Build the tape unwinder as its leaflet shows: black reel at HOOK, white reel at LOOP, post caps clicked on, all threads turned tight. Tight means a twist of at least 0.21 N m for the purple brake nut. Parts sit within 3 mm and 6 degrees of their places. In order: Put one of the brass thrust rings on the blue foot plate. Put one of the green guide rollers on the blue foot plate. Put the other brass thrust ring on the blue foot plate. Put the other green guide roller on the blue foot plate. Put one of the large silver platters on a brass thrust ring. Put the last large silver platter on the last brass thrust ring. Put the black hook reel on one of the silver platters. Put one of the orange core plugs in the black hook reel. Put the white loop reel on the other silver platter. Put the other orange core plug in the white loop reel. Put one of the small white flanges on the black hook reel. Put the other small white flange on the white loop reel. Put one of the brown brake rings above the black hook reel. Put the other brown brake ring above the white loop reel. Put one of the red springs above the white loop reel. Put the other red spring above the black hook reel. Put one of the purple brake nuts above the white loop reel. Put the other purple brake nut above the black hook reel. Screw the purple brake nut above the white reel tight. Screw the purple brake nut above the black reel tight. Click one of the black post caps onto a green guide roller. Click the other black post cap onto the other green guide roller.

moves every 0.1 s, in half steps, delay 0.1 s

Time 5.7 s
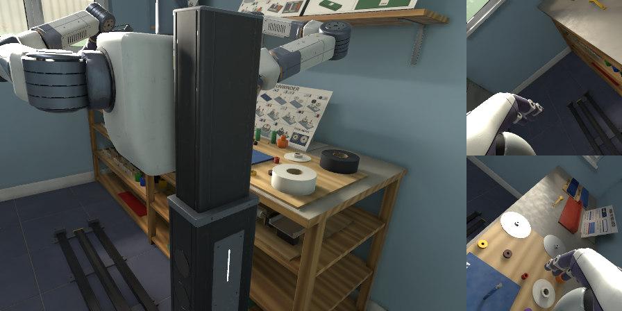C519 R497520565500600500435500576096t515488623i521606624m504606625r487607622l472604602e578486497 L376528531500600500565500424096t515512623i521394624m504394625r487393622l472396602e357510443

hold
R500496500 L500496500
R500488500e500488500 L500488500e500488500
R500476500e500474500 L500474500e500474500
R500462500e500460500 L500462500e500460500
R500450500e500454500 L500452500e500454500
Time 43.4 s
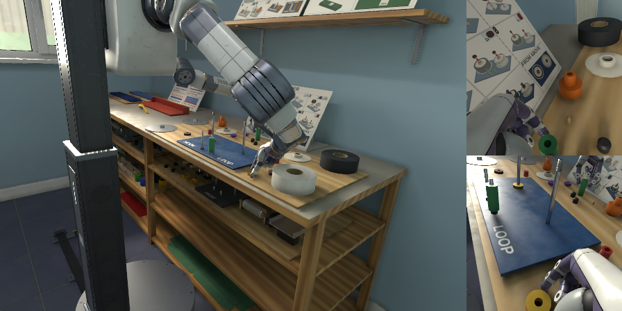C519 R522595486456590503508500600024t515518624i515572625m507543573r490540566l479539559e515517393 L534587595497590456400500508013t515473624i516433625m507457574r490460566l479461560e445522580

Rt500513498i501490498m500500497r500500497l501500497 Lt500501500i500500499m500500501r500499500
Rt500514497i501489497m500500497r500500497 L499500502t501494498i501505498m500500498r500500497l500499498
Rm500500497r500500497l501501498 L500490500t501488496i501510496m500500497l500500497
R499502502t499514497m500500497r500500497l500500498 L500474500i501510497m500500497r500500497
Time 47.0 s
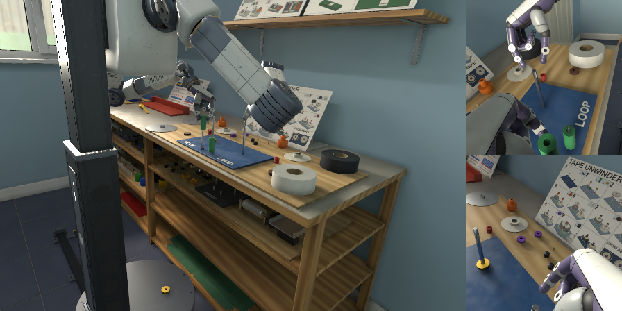C519 R516555530458590514533500594021t515522625i515572626m506543574r490541566l478539559e526527418 L473563541498590457400501508010t516471624i515436625m507456565r490458557l479459552e372547570

R531540410500488500500 L496508495
R527554404500484500500 L497512496
R527562404500484500500 L500516500
R526562406500482500500 L501516503
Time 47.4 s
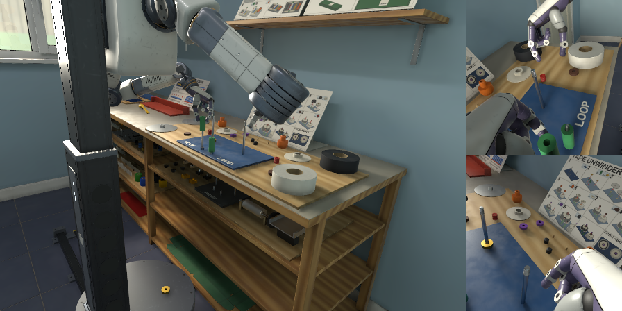C519 R522563511457590510524500597028t515517625i515577626m506543574r490541566l478539559e524515401 L472564540499590457400503508010t516471624i515436625m507456565r490458557l479459552e370547569

R526564406500484500500 L500512500
R524564406500484500500
R516566416500486500500
R507564434500488500500 L500500500
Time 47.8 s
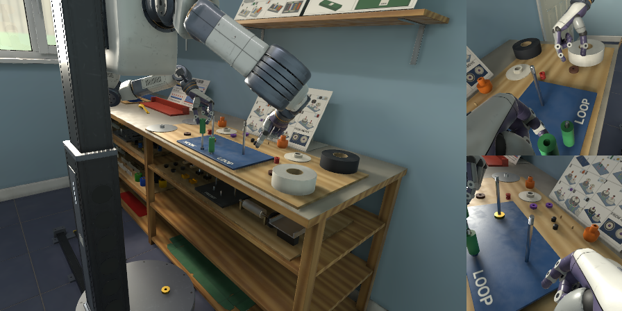C519 R527575493456590506513500599028t515517625i515577626m506543574r490541566l478539559e521509392 L472566540499590457400503508010t516471624i515436625m507456565r490458557l479459552e369547569

R498554461500490500500
R491538482
R493520496
Lt499494499r500500501l500500501
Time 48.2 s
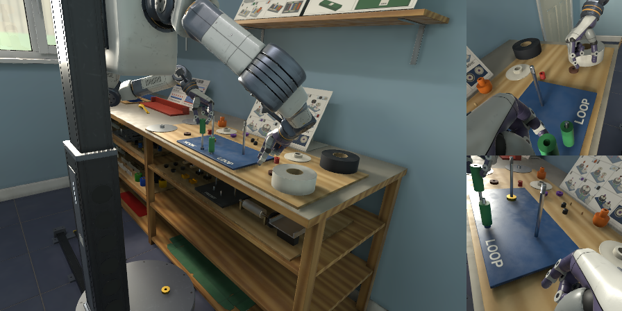C519 R527585486456590504508500600028t515517625i515577626m506543574r490541566l478539559e518511391 L472566540499590457400503508010t516471624i515436625m507456565r490458557l479459552e369547569

hold
hold
R492492494 L500512500
R479482484 L500526500
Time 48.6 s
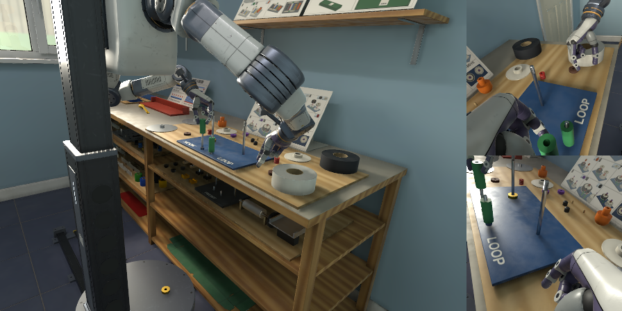C519 R527585485456590503508500600028t515517625i515577626m506543574r490541566l478539559e518510391 L472567540499590457400503508010t515470624i515435625m507456565r490458558l478459553e369547569

R458470465500498500500 L500546500
R440466446500496500500 L500558500
R425472432500494500500 L500558500
R417482430500494500500 L498546499
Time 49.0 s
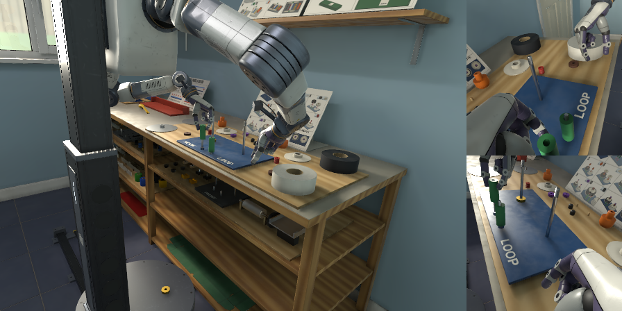C519 R520580479456590503507500600028t515517625i515577626m506543574r490541566l478539559e519500385 L472574540499590457400503508010t515470624i515435625m507456565r490458558l478459553e368547567

R410498431500492500500 L500532500
R407512436500490500500 L500520500t500496499i500505499
R406528447499490502500 Lt500499500i500502500
R402540458499488502500 Lt500501500i500499500
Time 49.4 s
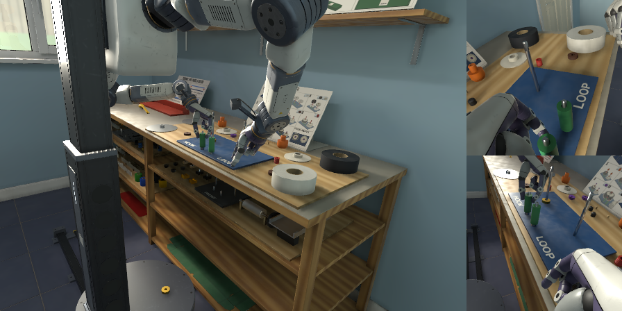C519 R502579466457590501501500600028t515517625i515577626m506543574r490541566l478539559e523479384 L472582540499590456400503508010t515470624i515435625m507456565r490458558l478459553e367548565

R402556476500488500500 Lt500503500i500497500
R406564494500488500500e450592479 L500496500t500505500i500495500
R413574516500488500500e445612489 L501484507
R423578532500488500500e441620501 L499468520t500504500i500498500m500501504r500500502l500500502
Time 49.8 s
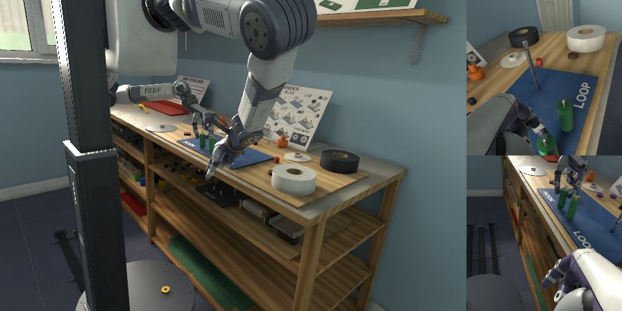C519 R481591460456590497493500600028t515517625i515577626m506543574r490541566l478539559e514495380 L472581540499590457400503508016t515474624i515431625m507455565r490458558l478459553e367547566

R432580544500490500500e433624512 L496448543500496500500m500500506
R436582550500492500500 L489430564500494500500m499500506r500503504l501502503
R444582556498492499500 L482422583500492500500m499500505r500502504l501502503e484468548
R447584563498494499500 L475422593500490500500m500500502r500502503l500501504
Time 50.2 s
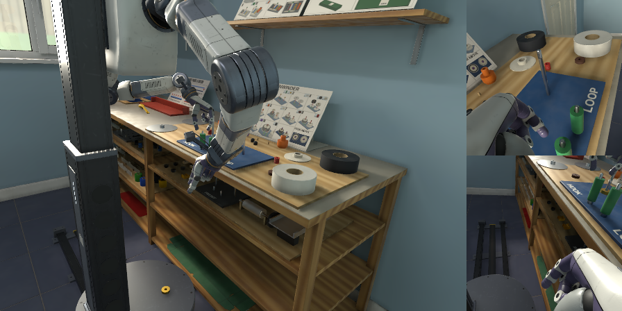C519 R469605468456590494487500599028t515517625i515577626m506543574r490541566l478539559e504513382 L471572547501590457400503506019t515477624i515430625m507456571r490459561l478460555e366545571

R453580566501494498500 L473426596499488502500m500500502r500500502
R454580566 L473428601499488502500r500500502l500500502
R460578565501496498500 L471430600499488502500
R465574559 L469430599499488502500r500499501
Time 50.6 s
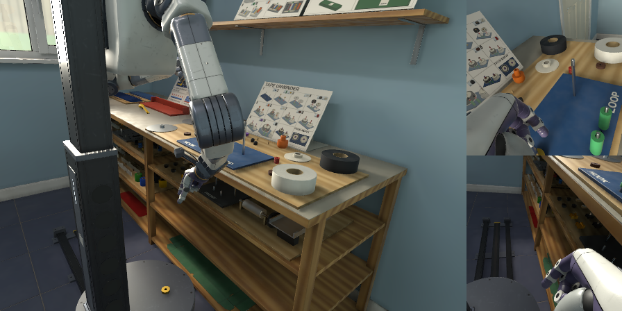C519 R459621480457590493483500598028t515517625i515577626m506543574r490541566l478539559e493534393 L466557566503590457400503498019t515477624i515430625m506456574r490460565l478461559e361536581

R475556543 L468430596499488502500r500499501e480456535
R485538528 L468430596499488502500
R493518514 L468428596500488500500
R497508505500500500500 L467426598500488500500
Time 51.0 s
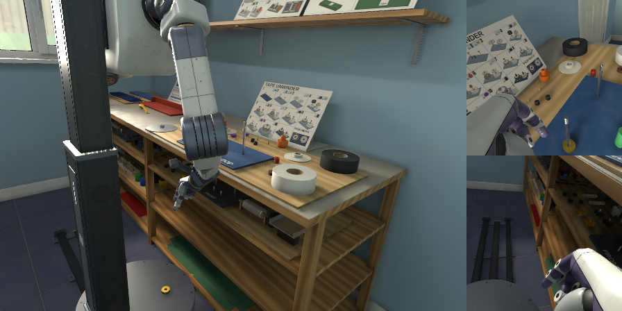C519 R454633490457590492482500598028t515517625i515577626m506543574r490541566l478539559e487544404 L460543585506590457401502490019t515477624i515430625m506456574r490460566l478461560e357527588

L466426595499490502500
L467424593499490502500
L468422592499490502500
L467420591499490502500
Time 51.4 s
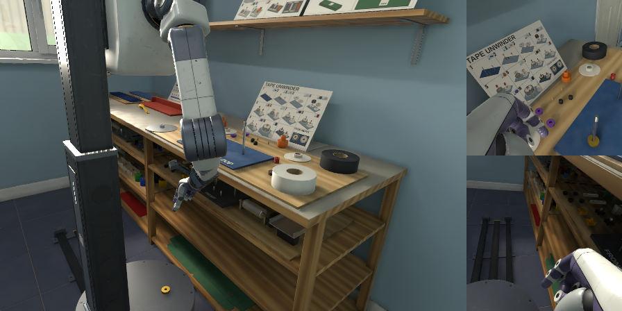C519 R453634490457590492482500598028t515517625i515577626m506543574r490541566l478539559e486544405 L453528604509590457402502482019t515477624i515430625m506456574r490460566l478461560e355518595

L465416585499490502500
L465412581500490500500
L464410574502492501500
L467412564
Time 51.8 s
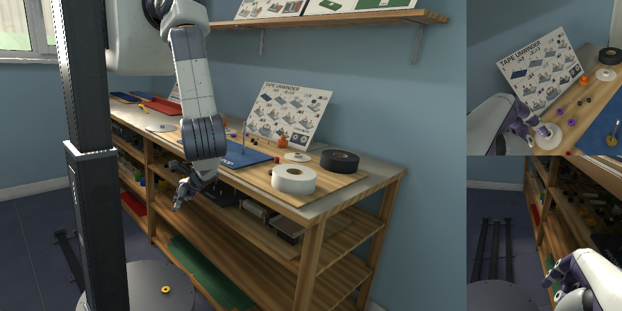C519 R453634490457590492482500598028t515517625i515577626m506543574r490541566l478539559e486544405 L447512621512590457403501475019t515477624i515430625m506456574r490460566l478461560e355508601

L474430545500498500500
L484452528500498500500
L492478512
hold
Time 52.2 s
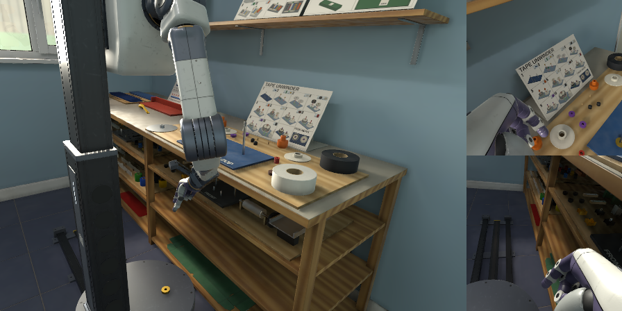C519 R453634490457590492482500598028t515517625i515577626m506543574r490541566l478539559e486544405 L441497631513590458404501473019t515477624i515430625m506456574r490460566l478461560e357499606

hold
L500500500
hold
L500502500
R500506500e498508499 L500508500e502510501
R500516500e498518499 L500516500e502520501
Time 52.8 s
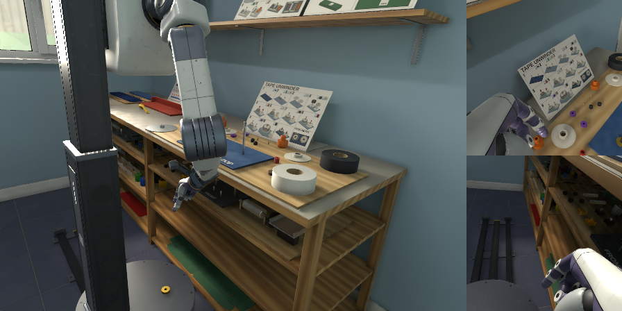C519 R453634490457590492482500598028t515517625i515577626m506543574r490541566l478539559e486544405 L441497632512590458404501473019t515477624i515430625m506456574r490460566l478461560e357498606

R500526500e498528499 L500526500e502528501
R500534500e500534500 L500534500e502534501
R500542500e500542500 L500542500e500542500
R500550500e499548502 L500550500e500548500
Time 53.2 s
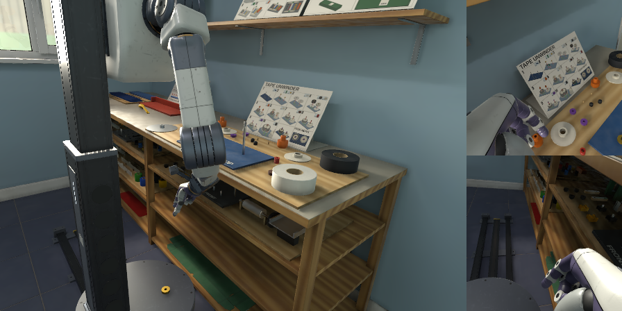C519 R453640490457590492482500598028t515517625i515577626m506543574r490541566l478539559e486549405 L441502632512590458404501473019t515477624i515430625m506456574r490460566l478461560e357503606

R500556500e500550504 L500556500e499552497
R500556500e500548504 L500556500e499550497
R500550500e499546502 L500550500e498546499
R500544500e500546500 L500544500e500542500
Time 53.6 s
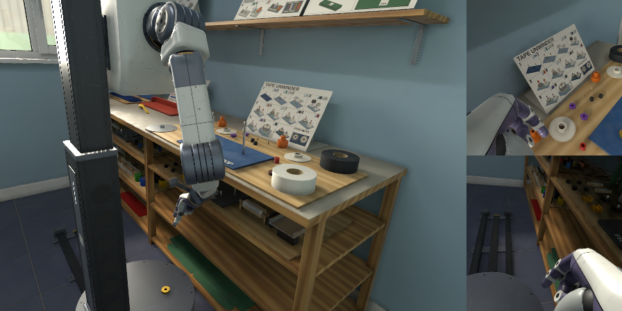C519 R453651490457590492482500598028t515517625i515577626m506543574r490541566l478539559e486559406 L441513632512590458404501473019t515477624i515430625m506456574r490460566l478461560e357513605

R500544500e500546500 L500544500e500544500
R500546500e500546500 L500546500e500546500
R500548500e499546502 L500546500e500546500
R500546500e500546500 L500546500e500546500
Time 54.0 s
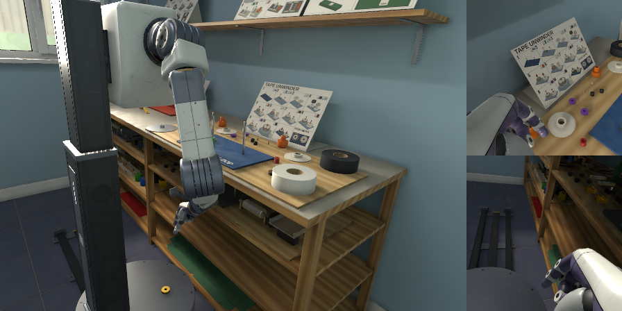C519 R453661490457590492482500598028t515517625i515577626m506543574r490541566l478539559e486570406 L441523632512590458404501473019t515477624i515430625m506456574r490460566l478461560e357524605

R500546500e500546500 L500546500e500546500
R500544500e501546498 L500544500e500546500
R500546500e500548500 L500546500e500546500
R500544500e500546500 L500546500e500546500
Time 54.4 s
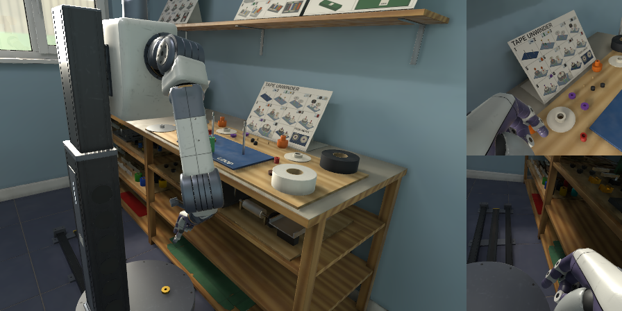C519 R453669490457590492482500598028t515517625i515577626m506543574r490541566l478539559e486577406 L441531632513590458404501473019t515477624i515430625m506456574r490460566l478461560e357531605

R500544500e500544500 L500544500e500544500
R500542500e500544500 L500542500e502544501
R500546500e500546500 L500544500e500544500
R500548500e500548500 L500548500e500548500
